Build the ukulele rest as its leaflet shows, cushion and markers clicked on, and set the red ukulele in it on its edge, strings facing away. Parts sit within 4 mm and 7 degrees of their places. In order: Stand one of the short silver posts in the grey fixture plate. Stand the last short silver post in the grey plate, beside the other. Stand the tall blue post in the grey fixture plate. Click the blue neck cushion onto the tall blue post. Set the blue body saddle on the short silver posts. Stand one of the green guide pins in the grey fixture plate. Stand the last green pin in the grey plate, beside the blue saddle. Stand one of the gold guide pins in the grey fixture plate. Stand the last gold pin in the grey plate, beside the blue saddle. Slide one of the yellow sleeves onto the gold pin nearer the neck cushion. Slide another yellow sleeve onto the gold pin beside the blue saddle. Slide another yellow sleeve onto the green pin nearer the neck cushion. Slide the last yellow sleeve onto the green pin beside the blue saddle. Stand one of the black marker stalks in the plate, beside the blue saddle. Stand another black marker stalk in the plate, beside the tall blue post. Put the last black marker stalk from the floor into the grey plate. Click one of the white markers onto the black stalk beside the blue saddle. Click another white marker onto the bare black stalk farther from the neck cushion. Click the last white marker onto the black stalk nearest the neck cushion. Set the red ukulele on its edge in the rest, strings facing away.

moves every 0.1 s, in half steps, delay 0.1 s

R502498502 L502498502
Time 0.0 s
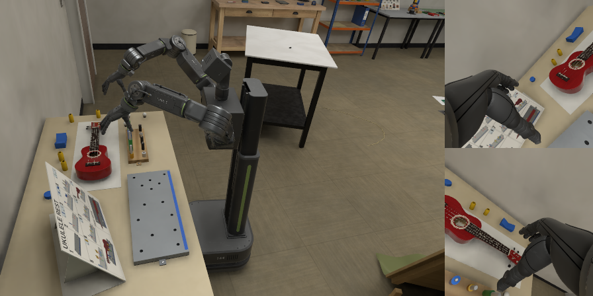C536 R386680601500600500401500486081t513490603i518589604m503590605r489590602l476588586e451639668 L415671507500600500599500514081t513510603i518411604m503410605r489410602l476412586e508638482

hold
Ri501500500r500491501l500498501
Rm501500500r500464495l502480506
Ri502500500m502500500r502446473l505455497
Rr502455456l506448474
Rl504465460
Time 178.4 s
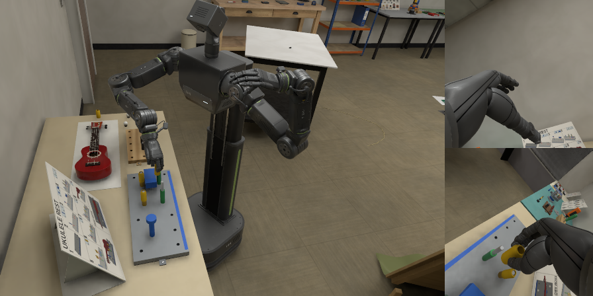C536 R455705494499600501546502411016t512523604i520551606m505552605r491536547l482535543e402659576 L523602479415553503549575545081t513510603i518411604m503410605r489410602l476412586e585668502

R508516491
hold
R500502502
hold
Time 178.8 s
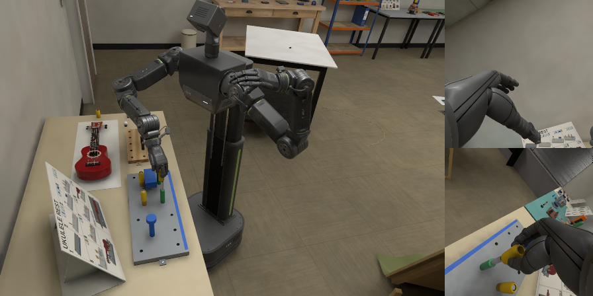C536 R459708490500600500551500414016t512523604i520551606m505552605r491536547l482535543e406661573 L523602479415553503549575545081t513510603i518411604m503410605r489410602l476412586e585668502

Ri498485494
hold
R499498504
R497498505
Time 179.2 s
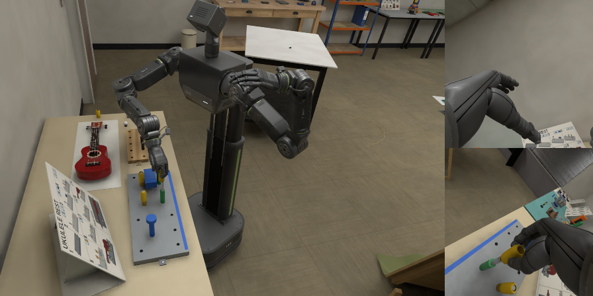C536 R459708490500600500551500414016t512523604i521550606m506552605r491536547l482535543e406661573 L523602479415553503549575545081t513510603i518411604m503410605r489410602l476412586e585668502

R496496507
hold
hold
hold
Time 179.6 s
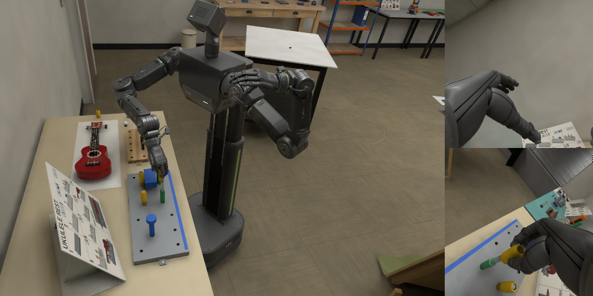C536 R458708491500600500551500414016t512523604i522550606m506552605r491536547l482535543e406661573 L523602479415553503549575545081t513510603i518411604m503410605r489410602l476412586e585668502

hold
R502502502502500498500
R502506502503500497500
R502508502503500495500
R503508503501500494500
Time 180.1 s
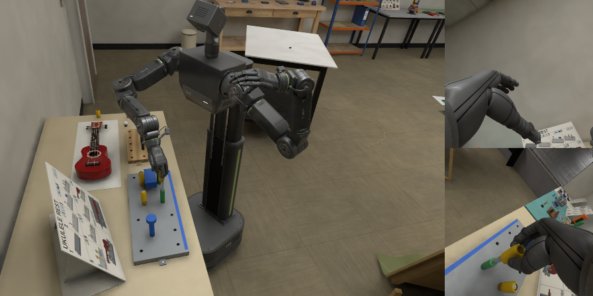C536 R459708491501600501551500414016t512523604i522550606m506552605r491536547l482535543e406661573 L523602479415553503549575545081t513510603i518411604m503410605r489410602l476412586e585668502

R503510503
R502512502500500498500
R499512504e503500497
R499512504
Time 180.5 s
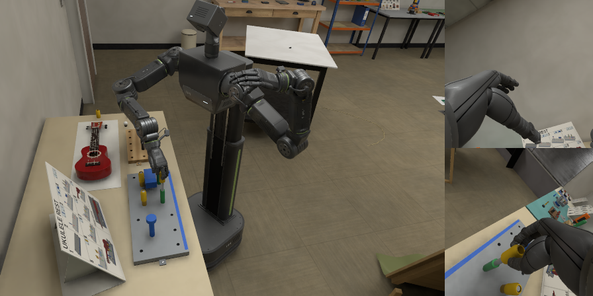C536 R459710490503600502551500414016t512523604i522550606m506552605r491536547l482535543e406663573 L523602479415553503549575545081t513510603i518411604m503410605r489410602l476412586e585668502

R499512504
R499512504
R499512504t504520493i496485493m499493497
R500512502
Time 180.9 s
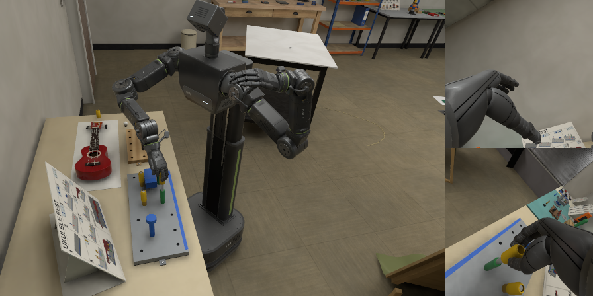C536 R459713491503600502551500414016t512523604i522550605m506552605r491536547l482535543e406663573 L523602479415553503549575545081t513510603i518411604m503410605r489410602l476412586e585668502

R502514502
R502512502
R499512504
R499512504
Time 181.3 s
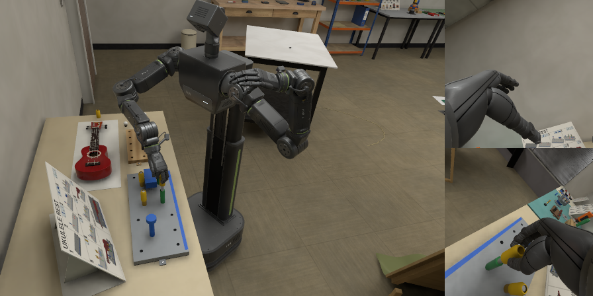C536 R459715491503600502551500414016t512522604i521549605m505551605r491536547l482535543e407664573 L523602479415553503549575545081t513510603i518411604m503410605r489410602l476412586e585668502

R499512504
R501512504
R502512502
R502514502
